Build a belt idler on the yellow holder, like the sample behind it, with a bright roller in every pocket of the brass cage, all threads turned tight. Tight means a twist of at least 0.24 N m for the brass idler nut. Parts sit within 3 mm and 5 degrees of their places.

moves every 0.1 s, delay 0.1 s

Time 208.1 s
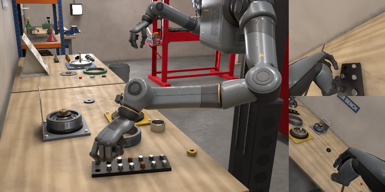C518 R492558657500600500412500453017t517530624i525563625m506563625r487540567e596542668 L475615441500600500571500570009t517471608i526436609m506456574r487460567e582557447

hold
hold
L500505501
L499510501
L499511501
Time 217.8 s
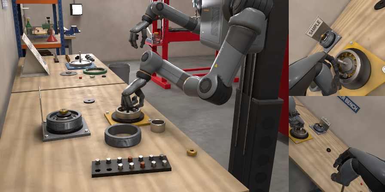C518 R492558657500600500412500453017t517530624i525563625m506563625r487540567e596542668 L489612541517598486593489535001t517467607i525443608m506456567r487459560e558571485

L502505498505500506500
L500499500499500498500
hold
L499500501498500498500
hold
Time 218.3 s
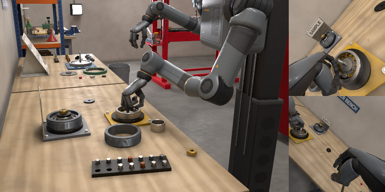C518 R492558657500600500412500453017t517530624i525563625m506563625r487540567e596542668 L489612542516598487593490535001t517467607i525443608m506456567r487459560e559571485

hold
hold
L500495500
L499491500501500501500
L499492501504500504500
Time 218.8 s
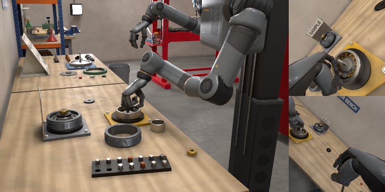C518 R492558657500600500412500453017t517530624i525563625m506563625r487540567e596542668 L489611542516598486593490535001t517467607i525443608m506456567r487459560e559571485

L501495500507501508500
L502496499509501510500
L503497498509500510500
L501496499505500507500
L500496500
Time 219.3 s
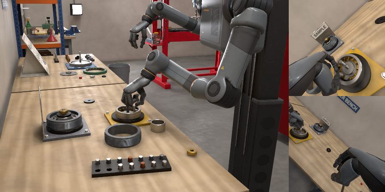C518 R492558657500600500412500453017t517530624i525563625m506563625r487540567e596542668 L489608542504600497594497533001t517467607i525443608m506456567r487459560e565572479

hold
hold
hold
hold
L500501500501500499500
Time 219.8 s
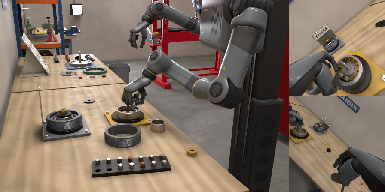C518 R492558657500600500412500453017t517530624i525563625m506563625r487540567e596542668 L489607542500600500594501533001t517467607i525443608m506456567r487459560e566572478

L500503499500500496500
L500504498500500495500
L500505498500500497500
L501505499
L501505499t502496499i500502500
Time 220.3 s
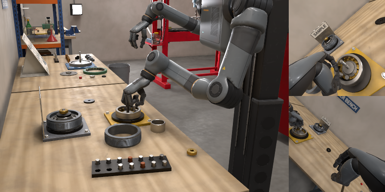C518 R492558657500600500412500453017t517530624i525563625m506563625r487540567e596542668 L489609541505600500594496533001t517467607i525443608m506456567r487459560e565572479

L501505499
L500504500
L500504500
L500503500
L500503500e498499498
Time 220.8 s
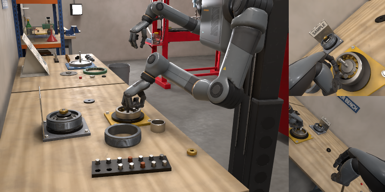C518 R492558657500600500412500453017t517530624i525563625m506563625r487540567e596542668 L489612541505600500594496533001t518467608i525443609m506456567r487459560e566573479

L500503500
L500504500
hold
L500501500
hold
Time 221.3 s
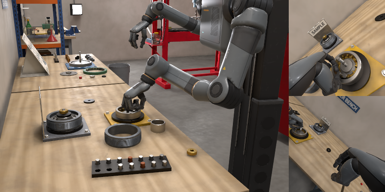C518 R492558657500600500412500453017t517530624i525563625m506563625r487540567e596542668 L489613541505600500594496533001t518466608i525443609m506456567r487459560e566572479

hold
Lt500498499i500502499
Lt500499500i500501500
Lt500501500i500499500
Lt500502500i500498500
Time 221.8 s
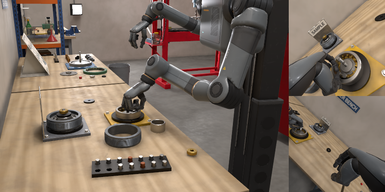C518 R492558657500600500412500453017t517530624i525563625m506563625r487540567e596542668 L489613541505600500594496533001t518466608i525443610m506456567r487459560e566572479

Lt500503500i500497500
Lt500503500i500495500m500500501r500500501
Lm500500504r500501504
Li500498499m500500506r500501505
Lm500500505r500501505
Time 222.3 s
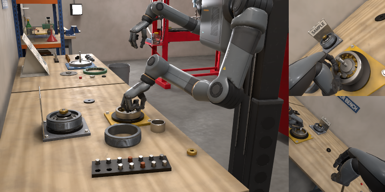C518 R492558657500600500412500453017t517530624i525563625m506563625r487540567e596542668 L489613541505600500594496533005t518469608i525439610m506456568r487459560e566572479

Lm500500504
hold
Lr500500501
hold
L501497500t499502500i500498500
L501490499
